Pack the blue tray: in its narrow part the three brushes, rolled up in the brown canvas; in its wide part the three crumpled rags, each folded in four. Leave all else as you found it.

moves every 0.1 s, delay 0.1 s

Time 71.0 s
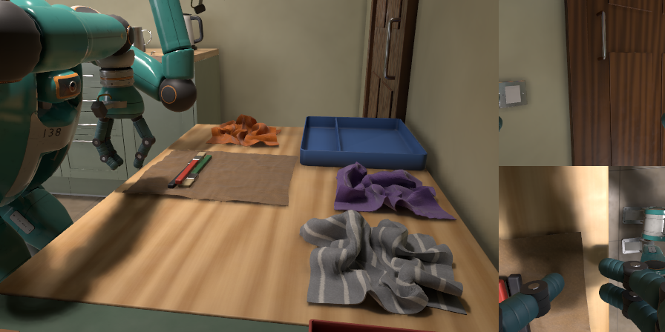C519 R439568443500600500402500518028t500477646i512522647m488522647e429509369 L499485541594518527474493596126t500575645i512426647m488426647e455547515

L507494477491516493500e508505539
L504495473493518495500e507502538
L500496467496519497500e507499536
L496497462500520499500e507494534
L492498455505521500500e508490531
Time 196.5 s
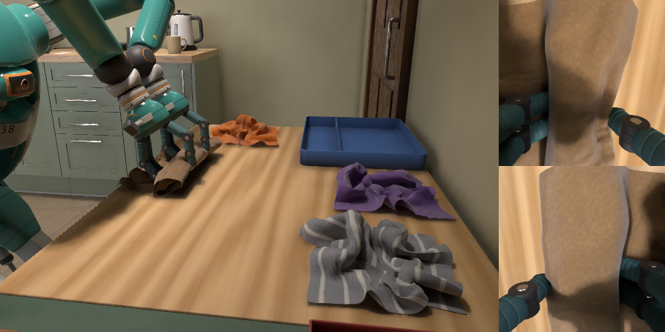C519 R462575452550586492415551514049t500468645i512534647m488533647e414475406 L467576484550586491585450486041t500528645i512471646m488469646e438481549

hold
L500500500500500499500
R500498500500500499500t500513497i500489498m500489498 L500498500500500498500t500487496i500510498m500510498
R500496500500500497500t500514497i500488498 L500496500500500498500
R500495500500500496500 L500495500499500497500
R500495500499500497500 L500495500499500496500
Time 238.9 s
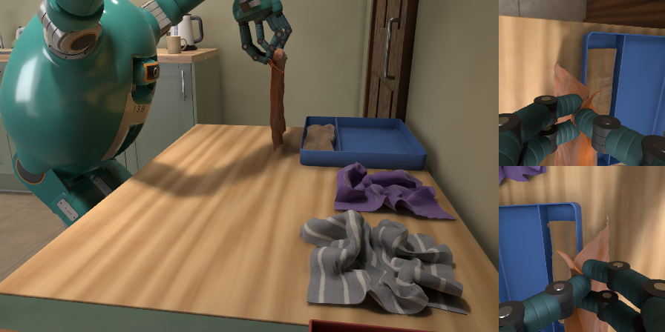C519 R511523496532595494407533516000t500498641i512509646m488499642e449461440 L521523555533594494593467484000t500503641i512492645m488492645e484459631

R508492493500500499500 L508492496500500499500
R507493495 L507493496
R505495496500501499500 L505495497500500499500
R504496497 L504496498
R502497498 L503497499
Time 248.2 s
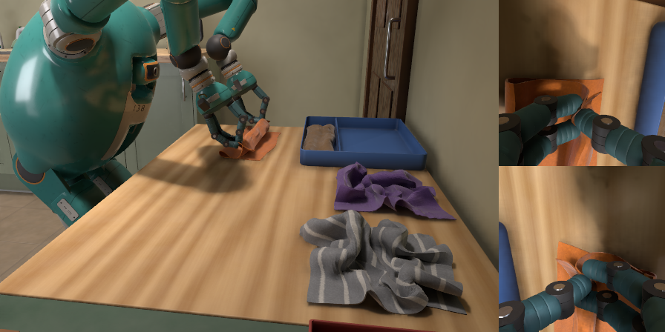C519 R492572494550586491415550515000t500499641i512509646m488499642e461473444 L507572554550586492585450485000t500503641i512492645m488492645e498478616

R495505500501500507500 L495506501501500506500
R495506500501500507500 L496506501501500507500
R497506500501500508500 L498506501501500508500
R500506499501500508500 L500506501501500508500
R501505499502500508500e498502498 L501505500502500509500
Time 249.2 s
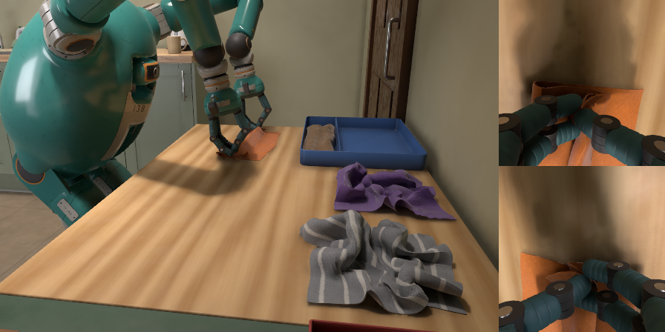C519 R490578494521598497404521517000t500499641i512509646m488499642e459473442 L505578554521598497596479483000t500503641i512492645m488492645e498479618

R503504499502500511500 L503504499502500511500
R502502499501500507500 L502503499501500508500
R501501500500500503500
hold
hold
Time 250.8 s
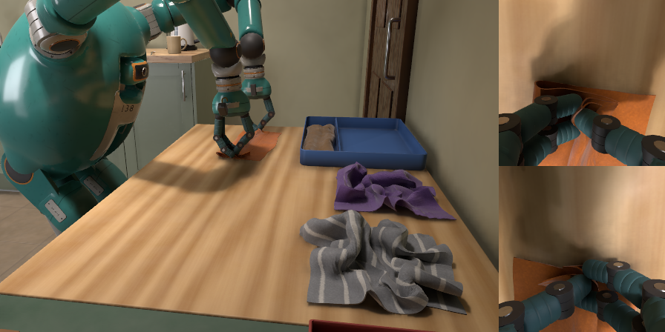C519 R490579494508600498402508517000t500499641i512509646m488499642e455475445 L505579554508600498598492483000t500503641i512492645m488493645e490482618

R515500502 L515500502 B486496500
R513500501 L513500502 B487496500
R512500501 L511500501 B489497500
R510501501 L509500501 B491497501
R508501501 L508501501 B493498501
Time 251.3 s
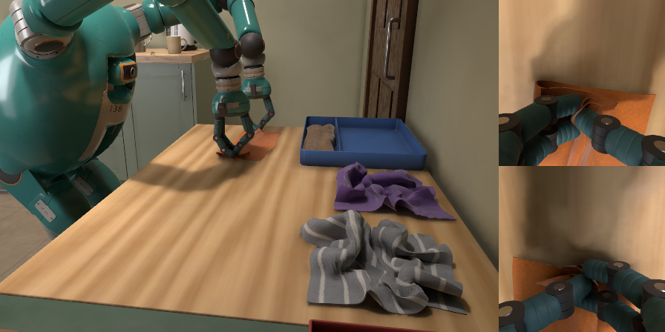C519 R490579494508600499402508517000t500499641i512509646m488499642e450477446 L505579554508600498598492483000t500503641i512492645m488493645e483484618

L505501501 B496499500
R502500500 L502500500
hold
hold
hold
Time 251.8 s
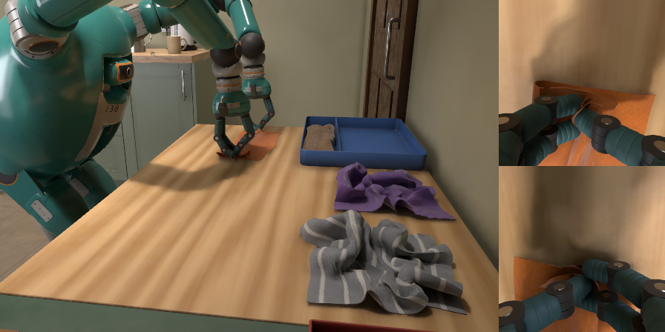C519 R491579494508600498402508517000t500499641i512509646m488499642e449478447 L506579554508600498598492483000t500503641i512492645m488493645e481485618

hold
R499493500 L499493501
R499486501500500499500 L499486501500500499500
R498483502500500498500 L498483501
R496484502 L496484501500500499500
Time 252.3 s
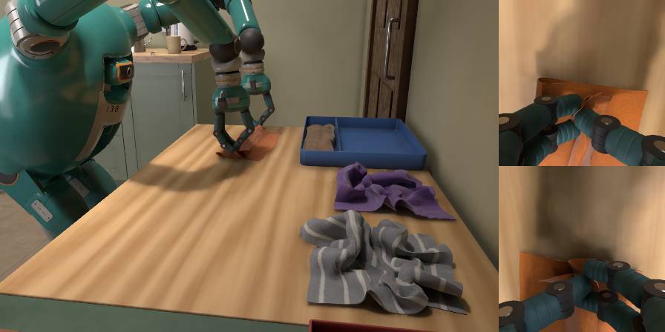C519 R490575495509600499402509517000t500499641i512509646m488499642e448477446 L505575554509600498598491483000t500503641i512492645m488493645e481483619

R495485501 L495485502
R495485501 L495485502
R493485502 L493485502
R490485503e493488499 L490484502
R487484503 L487484503
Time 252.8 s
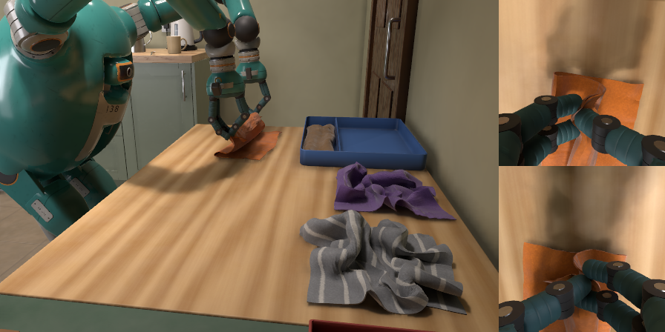C519 R487567496510600499402510517000t500499641i512509646m488499642e445472444 L502567555509600498598490483000t500503641i512492645m488493645e479479622

R485485504 L485486503
R484489504 L484490504e494489505
R484493503 L484493504
R484497503 L484496504
R483500504 L483499503
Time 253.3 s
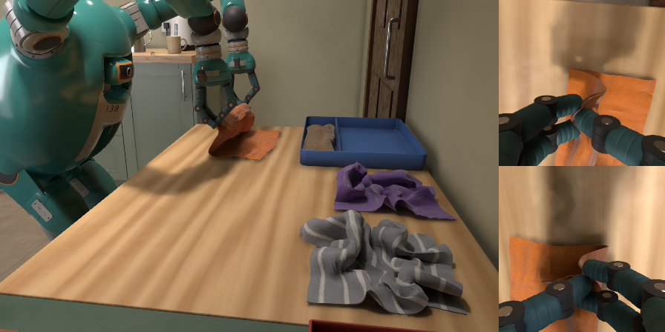C519 R479561497510600499402510517000t500499641i512509646m488499642e440467443 L494561557509600498598490483000t500503641i512492645m488493645e476473625

R481501504 L481501504
R480501504500500501500e496494500 L480502504500500501500
R481502504 L481502504
R483503503500500502500 L483502503501500501500
R487503502 L487503502
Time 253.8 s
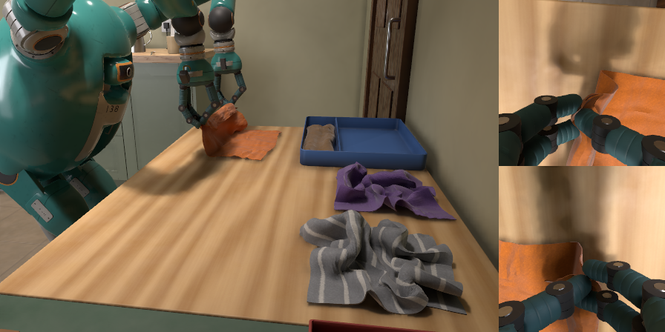C519 R469562500509600499402509517000t500499641i512509646m488499642e439465442 L484562559509600498598491483000t500503641i512492645m488493645e474472628

R492503501 L492503501500500501500
R498503501500500499500 L498504501499500500500
R504504500499500497500 L504504499499500497500e500498498
R508504498499500494500 L509504498499500494500
R511504497499500492500 L512504497499500492500
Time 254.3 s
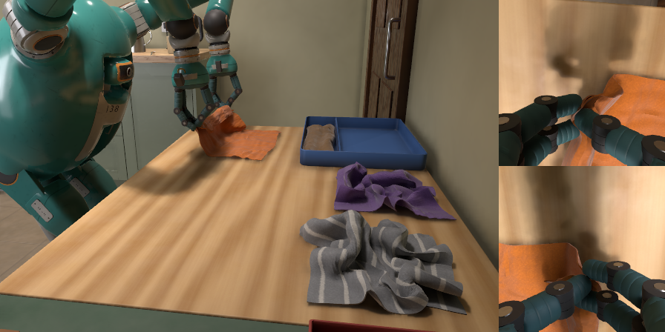C519 R467564500511599498402511517000t500499641i512509646m488499642e439465443 L482563559511599498598489483000t500503641i512492645m488493645e474472628

R513505497499500491500 L512505497499500491500
R513505497498500490500 L513505497498500490500
R512506497498500490500 L513506497498500490500
R512507497498500491500 L512507497498500491500
R512508497499500491500 L512508497498500491500
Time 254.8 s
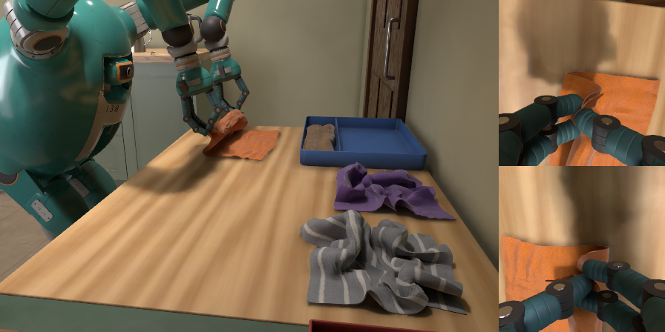C519 R474566498528596495406528516000t500499641i512509646m488499642e441466443 L490566557528596495595472484000t500503641i512492645m488493645e475473626

R512508497499500490500e506506504 L512508497499500490500
R511509497498500491500 L511508498499500491500
R511508497498500492500 L511508498499500492500
R510508497499500493500 L510508498499500493500
R508508497499500494500 L509508498499500493500
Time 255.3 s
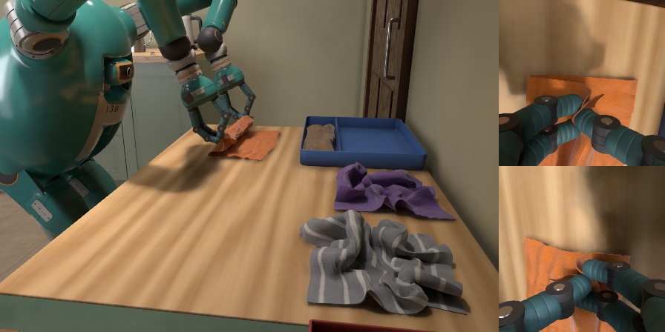C519 R481571497543590492411544515000t500499641i512509646m488499642e444470445 L496571556543590493589457485000t500503641i512492645m488493645e478477623

R508507498499500494500 L508507498498500494500
R507507499499500495500 L507507498499500495500e503504494
R506507498500500496500 L507507498499500496500
R506507498500500497500 L506506498499500497500
R506506499 L505506499
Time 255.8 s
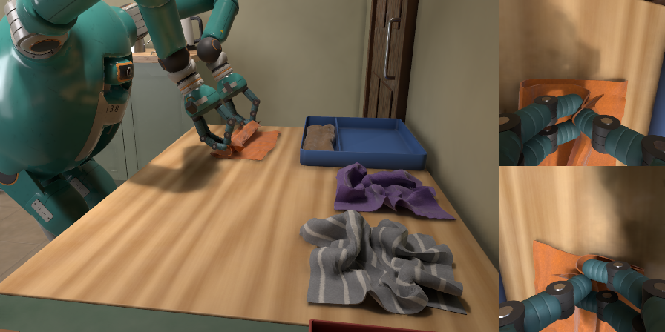C519 R485574495551586491416552515000t500499641i512509646m488499642e447475445 L500574555551586491584448486000t500503641i512492645m488493645e479480620

R504506500 L505506500
R504505499 L504506500
R503505499 L503505499
R502503500
L501501500
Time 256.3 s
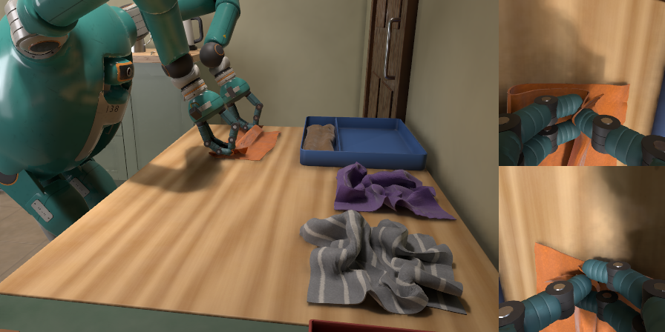C519 R487577495552585491416552515000t500499641i512509646m488499642e448478446 L502577554551585491584448486000t500503641i512492645m488493645e480483619

hold
hold
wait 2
R501501499501500506500 L501500500502500506500
R502501498502500512500 L502501500503500512500
R504500499502500514500 L503501499502500514500
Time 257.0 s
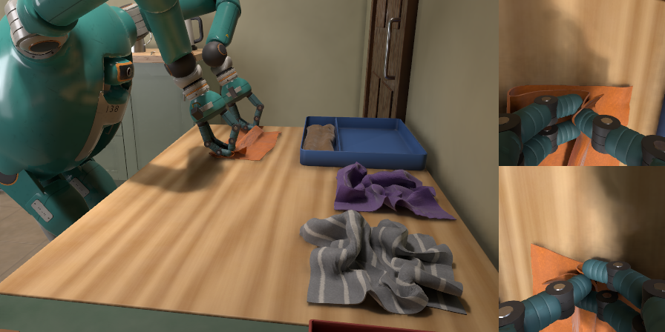C519 R488578495546588492413547515000t500499641i512509646m488499642e448477446 L503578555546588493587453485000t500503641i512492645m488493645e480482619

R504501500502500515500 L503502499502500515500
R504501500502500515500e500498501 L503502500502500515500
R503501500503500514500e500506496 L503501499502500515500
R503502499503500514500 L503502499503500515500
R503502499503500515500 L503502499503500515500
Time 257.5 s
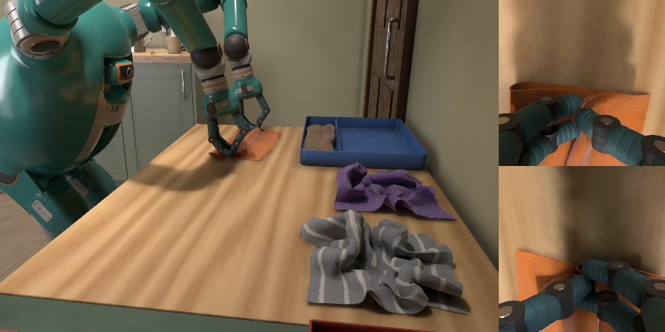C519 R489578495521598496404522517000t500499641i512509646m488499642e448475446 L504579554521598496596479484000t500503641i512492645m488493645e480481619

R503502500502500515500 L502503500503500515500
R503502500502500514500t500520487m500487493 L503502500502500514500t500481488i500519490m500519490
R503502500502500512500t500514492i500481491m500492496 L503502499502500512500t500486492i500515493m500515493
R503502500502500510500t500499501i500494498m500505502 L503502499502500510500t500488494i500513494m500513494e503508493
R503502500t500489504i500503500m500512504 L502502500t500493497i500509496m500509496
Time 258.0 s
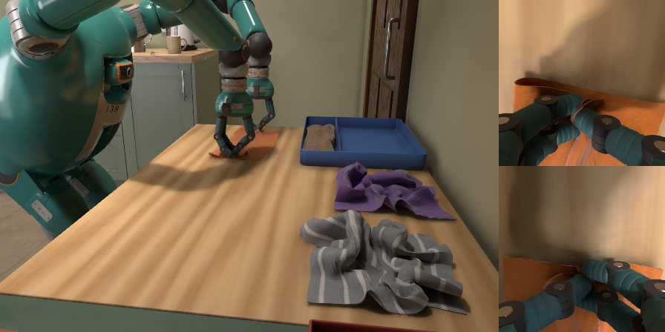C519 R490579495496600501402496517000t500498641i512509646m488499642e450481447 L505580554496600501599504483000t500503641i512492645m488493645e482486616

R503501499t500486505i500505501m500513504 L503502500500500500500t500504502i500500499m500499500
R502501499500500498500t500483505i500507500m500513503 L503502500t500512504i500494501m500493501
R503500499i500506500m500511502 L503501500500500498500t500514504i500493501m500493501
R503501499t500487502i500505500m500513502 L503500499t500516504i500491502m500490502
R503501499499500499500t500488501m500513502 L504501500500500499500t500514503i500494501m500495501
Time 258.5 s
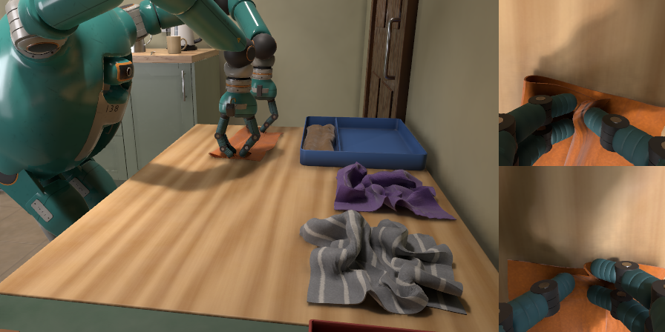C519 R491579494495600501402495517013t500484645i512516646m488513646e451482447 L506580554495600501598505483009t500512644i512487646m488486646e483487615

R503502499t500487501i500504500m500513501 L504501500t500515502i500494500m500495500
R504502499t500488501i500504500m500512501 L504502500500500499500t500513502i500496500m500496500
R504502499500500499500t500490500i500505500m500510500 L504502500t500514501i500495500m500495500
R504502499t500490500i500506500m500503500 L504502500t500513501i500494500m500494500
R503501499t500493500m500498500 L504502500t500512501i500492501
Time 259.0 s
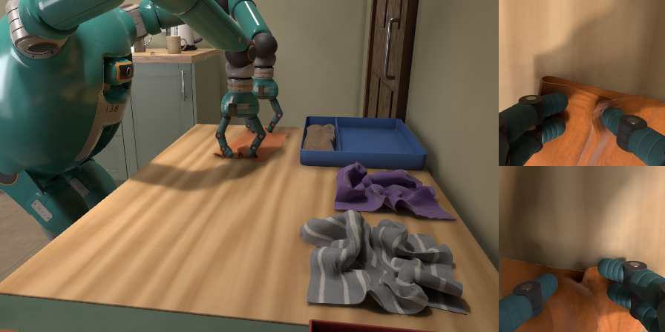C519 R493579494497600501402497517038t500471645i512522647m488529647e451482448 L508579554497600501599503483031t500527645i512480646m488479647e483487614

R503501500t500493500i500505500m500499500 L503502499t500510500i500490500m500494500
R503501500 L503502499499500499500t500507500i500491500m500496500
R503501500500500499500t500494500i500499500m500499500 L503502500t500507500i500492500m500495500
R503501499t500499500i500499500m500501500 L503501500t500504500i500494500
R503501499t500502501i500502500m500502500 L503501500t500498500i500502500m500504499
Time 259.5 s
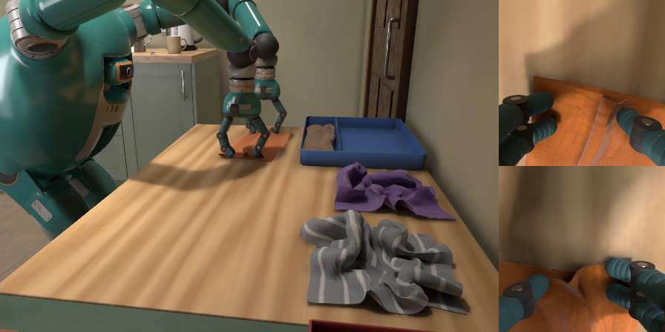C519 R494580494498600501402498517046t500463645i512526647m488527647e452483448 L509580553498600500599502483051t500538645i512468646m488471647e483488614

Rt500505501i500504500m500503500 Lt500488498i500511498m500511498
R501501500i500504500m500503500 Lt500477495i500519496m500517496
Rt500504500 Lt500474492i500520494m500519494
R500501500m500502500 Lt500484496i500513497m500513497
Rm500501500 Lt500497501i500505501m500505500
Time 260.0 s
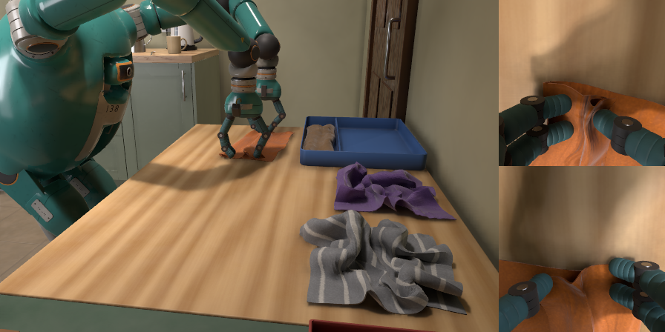C519 R495579494498600501402498517045t500468646i512530647m488530647e452483448 L510580553497600500599503483009t500514640i512487642m488489642e483488614

Rt500502500 Lt500504504i500500503m500500503
Lt500505504
Li500499502
Lm500500501
Lt500503501i500499501m500499501
R500499500 L500499500500500499500i500499501
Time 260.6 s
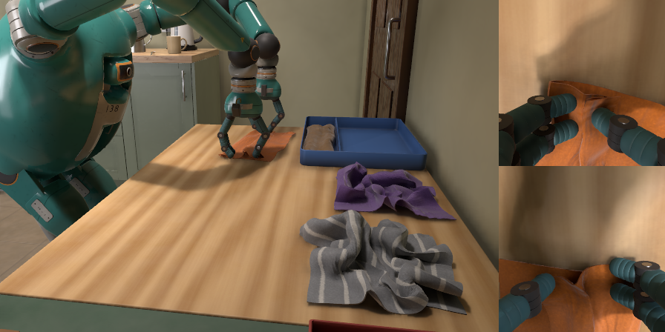C519 R495579494498600501402498517044t500469646i512530647m488531647e452483448 L510580553497600500599503483011t500517643i512488645m488490645e483488614

R500496500500500499500 L500497500500500498500t500503501
R500494500499500498500t500500499 L500495500i500499501m500499501
R500492500t500499500 L499493500500500499500t500502501
R500492501e498492501 L499492499t500507501i500488501m500486501e497492500
R500491502 L500491498t500512501i500483500m500481500
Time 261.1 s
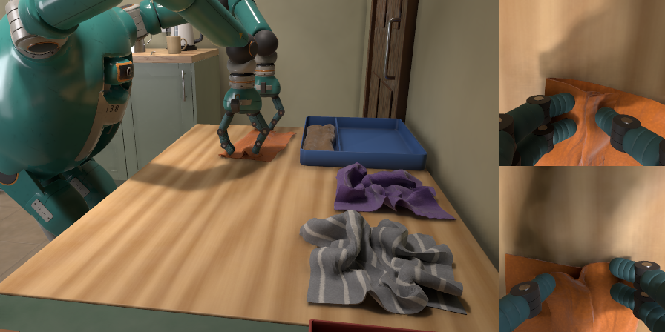C519 R495577494500600500402500517044t500469645i512530647m488531647e451481448 L510577553500600500599500483016t500520645i512486646m488488646e482487615

R501490503t500499500 L500490497
R501489503 L500488496i500492500
R502487505 L499487495m500496500
R503486506 L499486494
R503485508 L499485492
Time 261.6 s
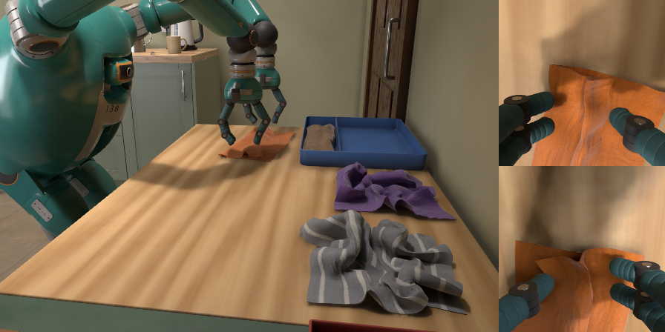C519 R496571496500600500402500517045t500468645i512530647m488531647e450478448 L509571551500600500599500483044t500531646i512470647m488470646e482483614

R503485508 L499484491
R503484509e500491507 L499483490
R503484509 L499483491e497490495
R502490506 L499489495e498492495
R501496502 L500496498
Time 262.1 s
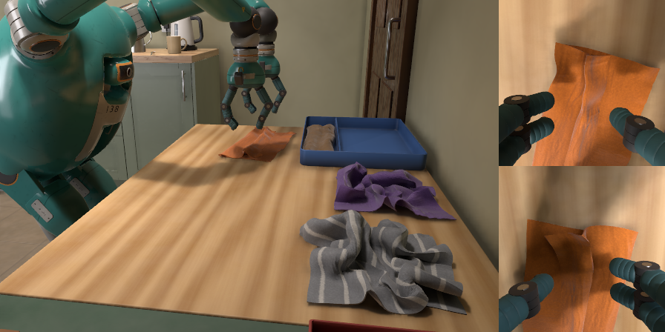C519 R497562500500600500402500517045t500468645i512530647m488531647e450474451 L509562547500600500599500483045t500531646i512470647m488470646e481479611

R500500500
hold
R500502501t500501500i500499500m500499500 L500501500500501500500
R499507505500503499500 L499507498499504499500t500495499i500504500m500503500
R499513509500507499500 L499513495499507498500t500497500i500503500
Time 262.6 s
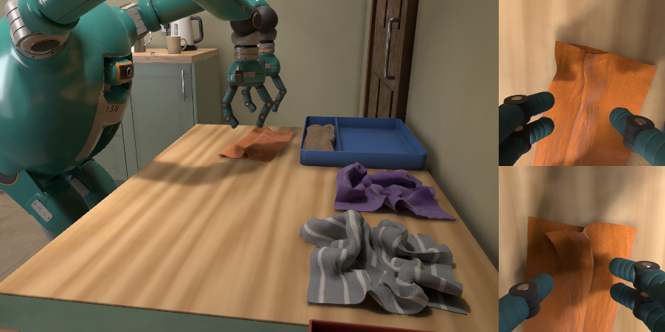C519 R497563501500600500402500518045t500469645i512530647m488531647e450474452 L509563546500600500598500482044t500531645i512470647m488470646e481479611

R499516510500508499500t500501500m500499500 L498516494500508498500t500494499i500505499m500505499
R499515509500507499500 L498515494500507498500t500485496i500512497m500512497
R499514508500506499500t500504499i500497499m500497499 L498515496499506498500t500499500i500501500m500501500
R499514507500505499500t500502500i500499500m500498500 L498514497499505498500t500493498i500506499m500506499
R500513505500504499500t500504500i500497500m500497500 L499513498500504499500t500502502i500500502m500499502
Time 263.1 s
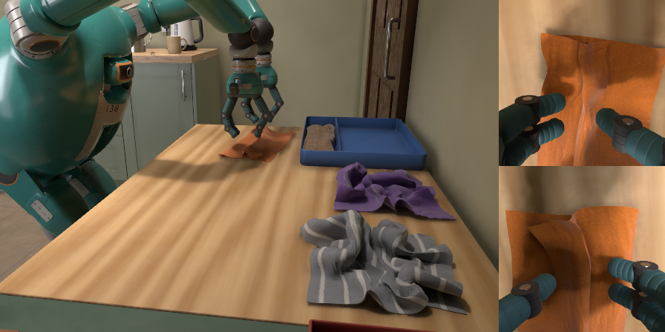C519 R497571505502600499405502530040t500471645i512528646m488529646e453476456 L508571544503600499595496470027t500521644i512478645m488477645e482483609

R499512503500503499500t500499500i500500501m500500501e503502505 L500511498500503499500t500496500i500503500m500503500
R500511501t500499500e503502505 L500511499t500487496i500511497m500510497
R500509500i500501500 L500510500t500499500i500502500m500501500
R500509500 L501509500t500506502i500497501e501503497
R500509500 L501509500m500495502e501503497
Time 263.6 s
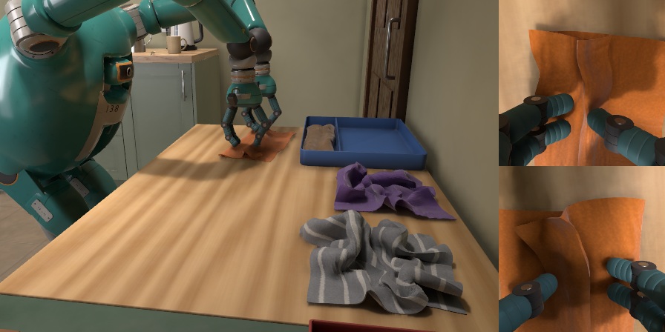C519 R497576507503600499406503534040t500471645i512528647m488528647e455478458 L508577543505600498594495466014t500515643i512484645m488483645e483486608

R500508500 L500508500i500496501e501503497
R500507500t500498500i500502500m500502499 L499507500t500504501i500496501m500497501
R501504500 L501504500500500501500
R502502499t500496500i500504500m500504500 L502502500t500504500i500496500m500496500
R502501499500500501500i500504500 L502501499i500496500m500496500
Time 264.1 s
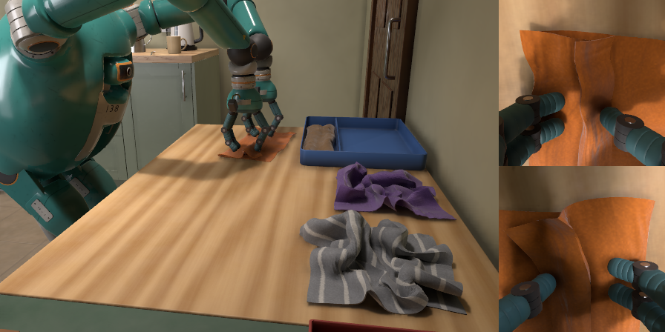C519 R497579507503600499406503534043t500470645i512529646m488530646e456481459 L508580543504600498594496467029t500524646i512478647m488478646e483487607

R502501499t500496500i500506500m500505500 L503500499t500503500i500495500m500495500
R502502499i500506500m500505500 L503500499501500501500t500503500i500494500m500494500
R502501499t500496500i500507500m500507500 L502501499t500504500i500493500m500493500
R502501499i500507500 L502500499t500504500i500493500m500495500
R502501499t500496500i500508500m500507500 L503500499t500505500i500493500m500495500
